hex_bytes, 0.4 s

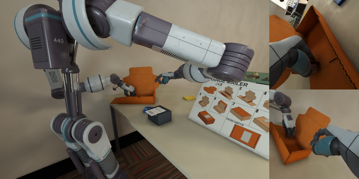R 207 323 1088, -24 89 39, -43 -46 78, 0, tips 45 97 116, 40 137 149, 7 50 82. L -77 458 1240, 3 92 38, -100 1 4, 0, tips 20 -46 152, 26 -63 152, 6 -63 154. Base. Camera 481, -3 29 96, 100 9 0

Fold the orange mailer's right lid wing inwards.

52B860A145D066BA01FFF8008008008008008008008008007FB8007F4800800800FED800800800800800800800800800800800800
